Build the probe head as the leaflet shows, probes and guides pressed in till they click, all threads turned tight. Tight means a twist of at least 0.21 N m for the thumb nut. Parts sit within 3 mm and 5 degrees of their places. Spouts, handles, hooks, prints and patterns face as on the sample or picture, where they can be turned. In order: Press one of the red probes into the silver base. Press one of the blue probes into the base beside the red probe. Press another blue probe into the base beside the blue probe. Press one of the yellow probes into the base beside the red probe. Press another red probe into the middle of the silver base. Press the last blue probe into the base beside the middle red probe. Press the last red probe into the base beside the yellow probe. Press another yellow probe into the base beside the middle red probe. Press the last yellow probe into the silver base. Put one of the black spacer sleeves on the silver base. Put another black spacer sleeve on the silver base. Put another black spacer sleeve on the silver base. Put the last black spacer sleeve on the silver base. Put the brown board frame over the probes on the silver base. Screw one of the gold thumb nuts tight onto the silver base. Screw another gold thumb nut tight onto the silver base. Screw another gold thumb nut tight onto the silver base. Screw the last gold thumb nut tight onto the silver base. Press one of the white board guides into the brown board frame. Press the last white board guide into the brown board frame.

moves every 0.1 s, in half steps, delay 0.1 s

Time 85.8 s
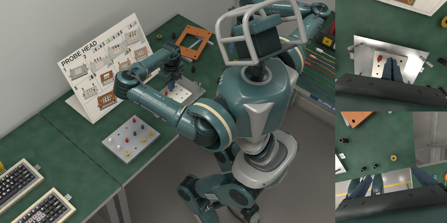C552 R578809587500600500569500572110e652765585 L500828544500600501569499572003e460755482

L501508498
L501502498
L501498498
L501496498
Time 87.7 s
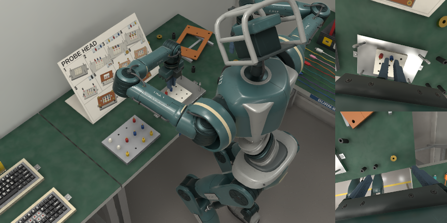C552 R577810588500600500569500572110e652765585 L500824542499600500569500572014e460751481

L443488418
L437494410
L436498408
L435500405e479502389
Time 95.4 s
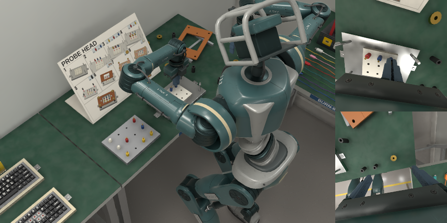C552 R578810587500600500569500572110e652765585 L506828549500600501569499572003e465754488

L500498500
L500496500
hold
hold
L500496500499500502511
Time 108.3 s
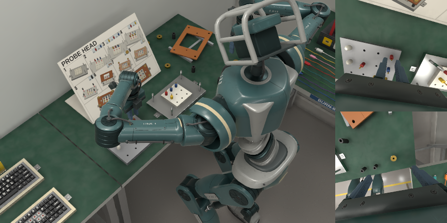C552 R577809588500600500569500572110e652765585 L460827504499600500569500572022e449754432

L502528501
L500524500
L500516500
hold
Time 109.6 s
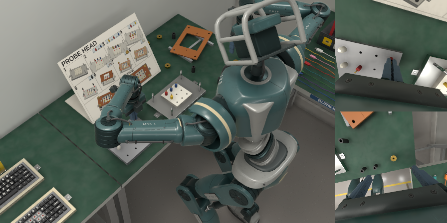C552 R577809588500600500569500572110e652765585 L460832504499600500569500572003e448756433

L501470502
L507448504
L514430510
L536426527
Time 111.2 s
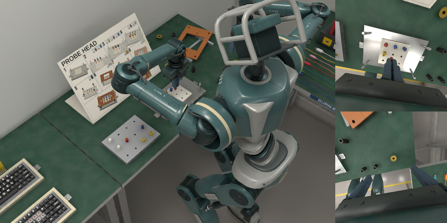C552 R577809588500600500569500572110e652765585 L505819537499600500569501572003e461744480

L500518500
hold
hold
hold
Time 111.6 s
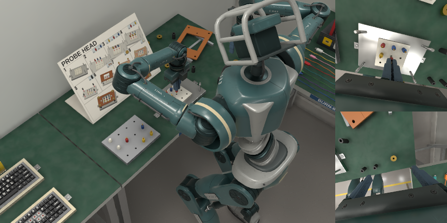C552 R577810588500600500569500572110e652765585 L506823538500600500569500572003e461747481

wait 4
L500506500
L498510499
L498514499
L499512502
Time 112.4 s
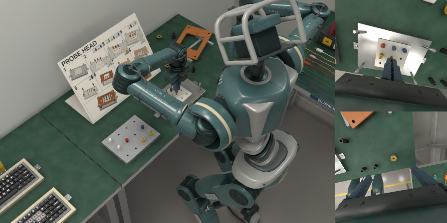C552 R577810588500600500569500572110e652765585 L506825538500600500569500572003e461747481

L500516500
L500520500
L501524498
L500526500
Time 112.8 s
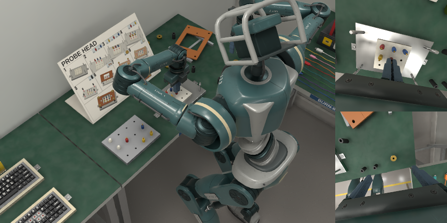C552 R577809588500600500569500572110e652765585 L506827538500600500569500572003e461749482

L501528498
L501530498
L501526498
hold
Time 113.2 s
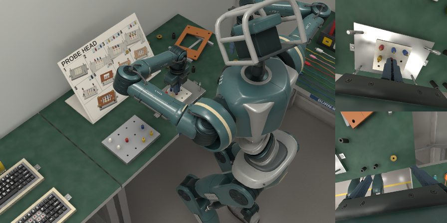C552 R578809587500600500569500572110e652765585 L506828538499600501569500572003e461750482

L499518498
L499508498
L499502498
L501498498
L501496498
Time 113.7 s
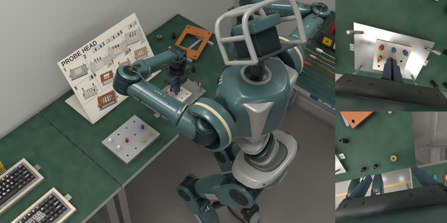C552 R577810588500600500569500572110e652765585 L506828538500600500569500572003e461750482

hold
hold
L500496500500500500511
hold
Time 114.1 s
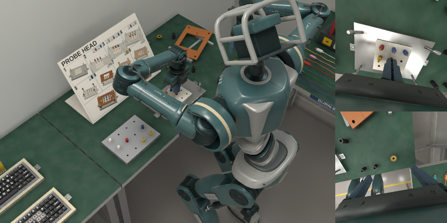C552 R577809588500600500569500572110e652765585 L506828538500600500569500572003e461750482

hold
hold
L500492500
L499478498
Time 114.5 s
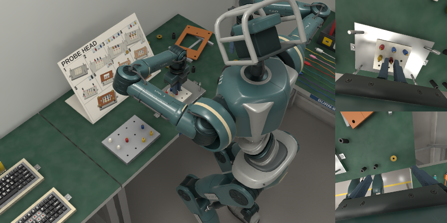C552 R577809588500600500569500572110e652765585 L506828538500600500569500572014e461749482

L488470486
L471470466
L450476443500500500508e468482428
L435488424e463486407
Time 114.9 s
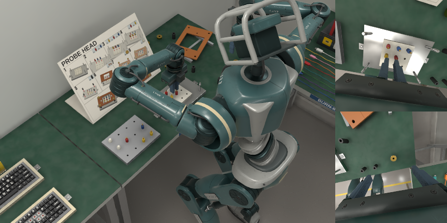C552 R577810588500600500569500572110e652765585 L502822533500600500569500572014e459747477

L427496415
L425498415
L424500412
L426502413498500499500
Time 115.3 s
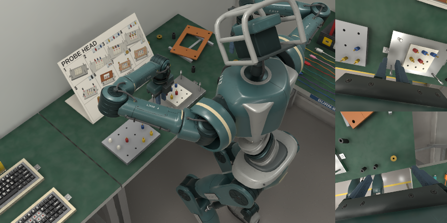C552 R577809588500600500569500572110e652765585 L487821516500600501569499572022e451746456

L427508415e493514383
L433514423e503516401
L447522440e505520422
L466530460e503522455
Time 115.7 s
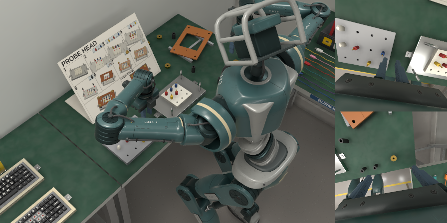C552 R577809588500600500569500572110e652765585 L471823498500600500569500572022e450750428

L484526483e501512484
L493514494
hold
hold
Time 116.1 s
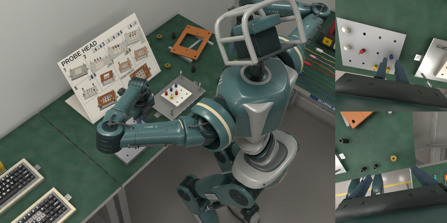C552 R577810588500600500569500572110e652765585 L469827496500600500569500572022e450752425

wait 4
L502510501
L502522501
L500528500
L498526499
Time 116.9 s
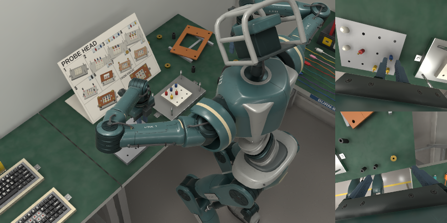C552 R577809588500600500569500572110e652765585 L469829496500600500569500572022e450753426

L500516500
hold
hold
L500500500500500500478
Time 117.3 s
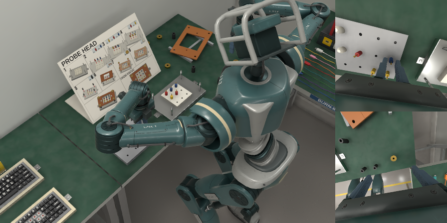C552 R577809588500600500569500572110e652765585 L469832496500600500569500572022e450754427

hold
hold
hold
hold
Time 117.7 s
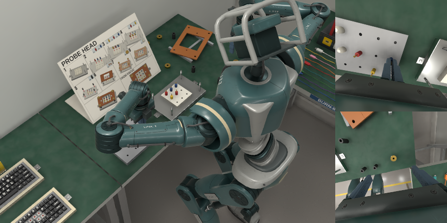C552 R577809588500600500569500572110e652765585 L469832496500600500569500572004e450754427

hold
L500496500
L500486500
L502470501
L503452503
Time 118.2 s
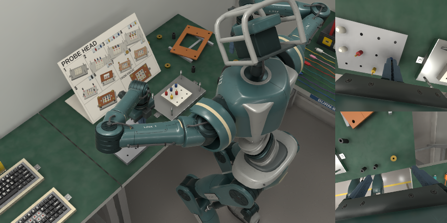C552 R577809588500600500569500572110e652765585 L469830496500600500569500572003e450754427

L509436511
L524428530
L544432549e502454557
L559452568e501456586
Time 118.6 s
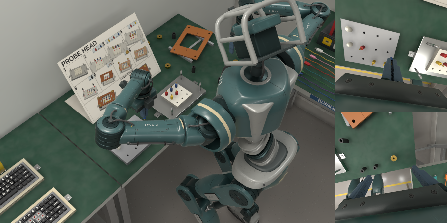C552 R577809588500600500569500572110e652765585 L473817500500600500569500572003e450749428

L567476577e506464604
L571492582
L573498583
L573500583
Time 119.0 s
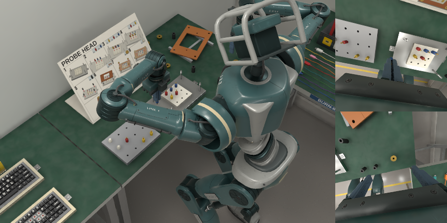C552 R577810588500600500569500572110e652765585 L487812516500600499569501572003e451741448

L573502583
L573504583e540492602
L571508582
L562522573
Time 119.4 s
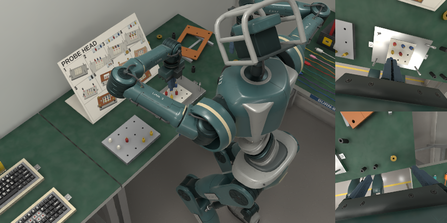C552 R577809588500600500569500572110e652765585 L502813533500600499569500572003e458740471

L553538560
L531544536502500501500
L514540517
L503526505
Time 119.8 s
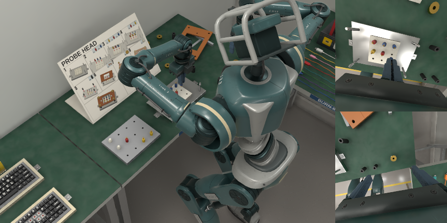C552 R577810588500600500569500572110e652765585 L511820543500600500569500572003e466744486

L500516500
hold
hold
L500500500
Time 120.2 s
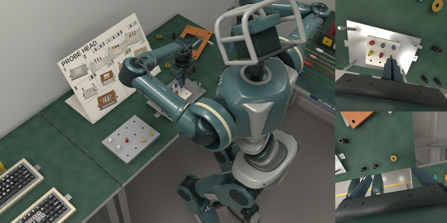C552 R577809588500600500569500572110e652765585 L512823544500600500569500572003e466746488

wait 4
L500504500
L499510502
L499512502
L500514500
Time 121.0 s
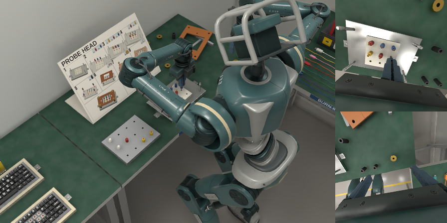C552 R577809588500600500569500572110e652765585 L512825544500600500569500572003e466747488

L500518500
L500520500
L500522500
L500526500
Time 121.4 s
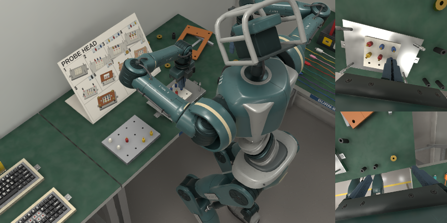C552 R577809588500600500569500572110e652765585 L512827544500600500569500572003e466748489

L499528498
L499532498
L499532498
L499526498
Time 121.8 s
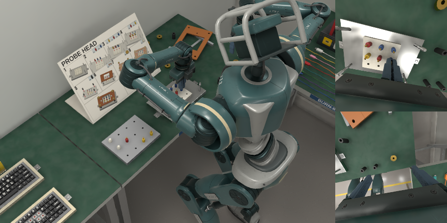C552 R578809587500600500569500572110e652765585 L512828544500600501569500572003e466749489

L499518498
L499508498
L499502498
L501498498
L501496498
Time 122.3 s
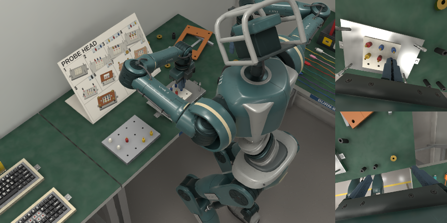C552 R577810588500600500569500572110e652765585 L512828544500600501569500572003e466749489

hold
hold
L500496500500500500511
hold
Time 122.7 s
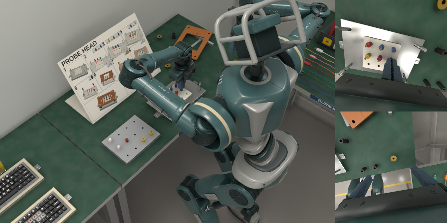C552 R577809588500600500569500572110e652765585 L512828544500600500569500572003e466749489

hold
hold
L498494499
L498480499
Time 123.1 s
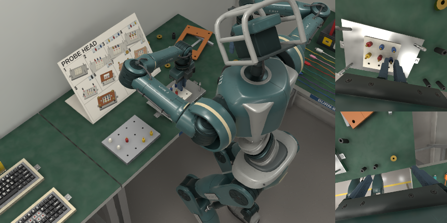C552 R577809588500600500569500572110e652765585 L512828544500600500569500572014e466749488

L491470489e494476484
L476470470
L455476449500500500508
L437486431
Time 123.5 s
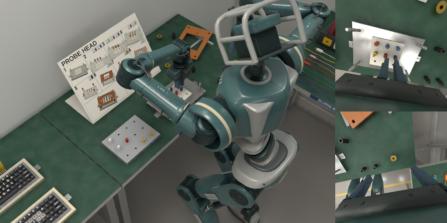C552 R577810588500600500569500572110e652765585 L508822540500600500569500572014e464745485

L428494420
L427498417498500499500
L428500420e466498398
L427502417e472500391
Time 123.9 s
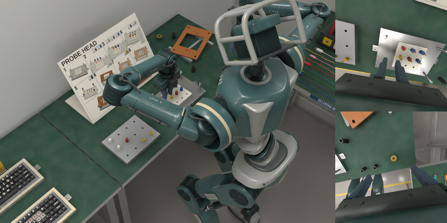C552 R577809588500600500569500572110e652765585 L494821524500600500569500572022e455744466

L427500417e479506389
L428500420e485512389
L426500419e493516383
L427502417e503520386
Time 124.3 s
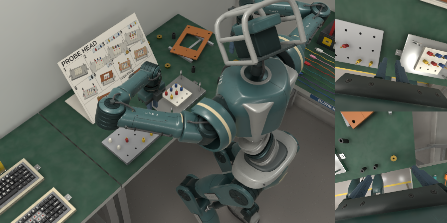C552 R577809588500600500569500572110e652765585 L478821507500600500569500572022e450745443

L427502417e511524388
L428502420e519524397
L429506422
L436514428500500500500
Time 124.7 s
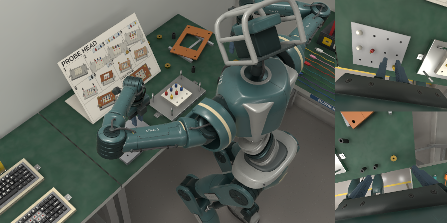C552 R577810588500600500569500572110e652765585 L463821490500600500569500572022e452750419

L450524445
L469530464
L486524485
hold
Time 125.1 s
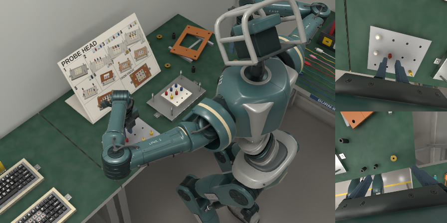C552 R577809588500600500569500572110e652765585 L454826480500600500569500572022e456756406

L498502499
hold
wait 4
L500512500
L500522500
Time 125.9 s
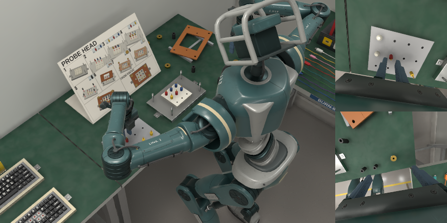C552 R577809588500600500569500572110e652765585 L454827480500600500569500572022e457757405

L500528500
L500524500
L500514500
hold
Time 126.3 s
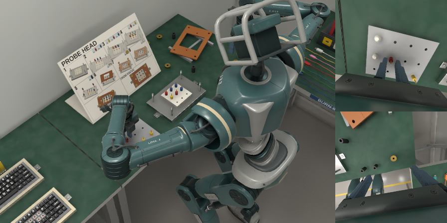C552 R577809588500600500569500572110e652765585 L454832480500600500569500572022e456758406

L500500500
L500500500500500500478
hold
hold
hold
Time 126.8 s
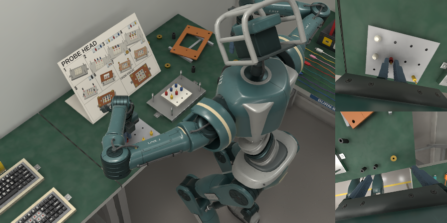C552 R577809588500600500569500572110e652765585 L454832480500600500569500572010e456758406

hold
hold
L500492500
L500478500
L510464509
